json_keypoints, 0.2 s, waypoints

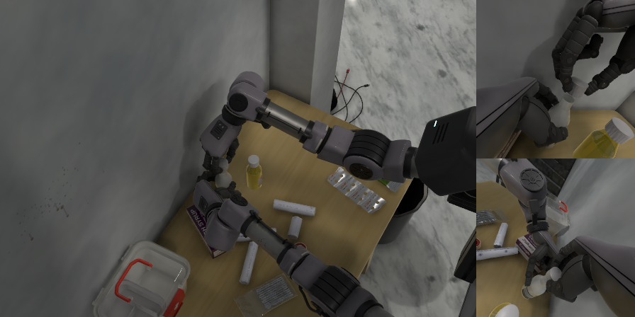R 709 -145 154, 1 0 -100, 33 94 0, 19, tips 15 30 123, 22 65 125, 5 65 125, -12 43 55, -28 40 50. L 713 -139 74, -4 -82 -57, -100 5 -1, 38, tips 16 -20 124, 23 -73 125, 5 -73 125, -12 -43 55, -28 -40 51. Base. Camera 231 619 1600, 26 -46 -85, -90 -44 -4
{"right": {"points": [708.1, -144.9, 274.4, 702.1, -163.2, 154.4, 715.3, -126.1, 154.5], "thumb": [15.3, 30.5, 123.3], "index": [22.1, 64.9, 124.7], "middle": [5.0, 64.7, 124.5], "ring": [-11.8, 43.1, 55.5], "little": [-27.8, 40.2, 50.4]}, "left": {"points": [717.6, -40.3, 142.4, 683.9, -137.1, 73.6, 741.4, -140.3, 74.0], "thumb": [15.6, -20.2, 124.2], "index": [22.8, -72.5, 125.3], "middle": [5.0, -72.9, 124.9], "ring": [-11.8, -42.6, 55.4], "little": [-27.7, -40.0, 50.7]}, "base": [0.0, 0.0, 0.000]}

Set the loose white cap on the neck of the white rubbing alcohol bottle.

{"right": {"points": [708.4, -144.5, 272.4, 705.0, -155.5, 152.4, 713.0, -133.0, 152.5], "thumb": [17.3, 49.2, 117.2], "index": [21.1, 54.9, 121.7], "middle": [5.0, 54.7, 120.5], "ring": [-11.7, 43.0, 55.6], "little": [-27.5, 39.9, 50.6]}, "left": {"points": [716.0, -40.3, 138.7, 689.1, -137.2, 69.8, 732.1, -139.6, 69.8], "thumb": [17.8, -54.2, 113.0], "index": [21.8, -54.8, 120.9], "middle": [5.0, -55.5, 118.9], "ring": [-11.7, -42.7, 55.3], "little": [-27.4, -39.7, 50.9]}}
